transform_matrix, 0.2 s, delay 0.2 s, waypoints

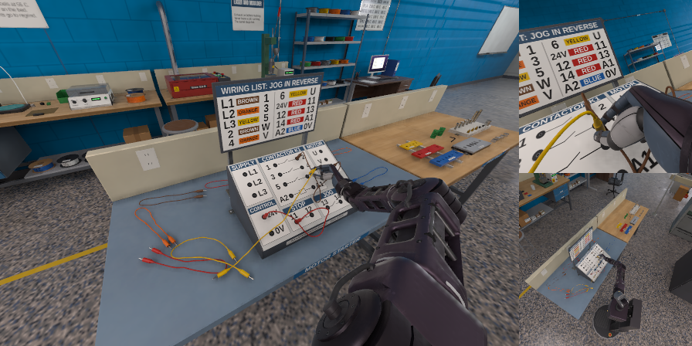R 423 -644 177, 91 31 -27, 40 -84 37, 3, tips 11 27 105, 13 48 106, 6 38 52, -8 36 47, -18 35 42. Base. Head -43 35. Camera 114 -65 609, 60 -56 -58, -69 -73 0
matrix: 0.115 0.396 0.911 0.423 0.445 -0.840 0.309 -0.644 0.888 0.370 -0.273 0.177; gripper: 0.003; thumb: 0.011 0.027 0.105; index: 0.013 0.048 0.106; middle: 0.006 0.038 0.052; ring: -0.008 0.036 0.047; little: -0.018 0.035 0.042
base: 0.000 0.000 0.000
head: -0.755 0.612

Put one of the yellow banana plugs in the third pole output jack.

matrix: 0.129 0.453 0.882 0.424 0.362 -0.850 0.383 -0.646 0.923 0.270 -0.274 0.176; gripper: 0.000; thumb: 0.013 0.038 0.101; index: 0.015 0.037 0.102; ring: -0.009 0.035 0.047; little: -0.018 0.034 0.043
head: -0.752 0.613
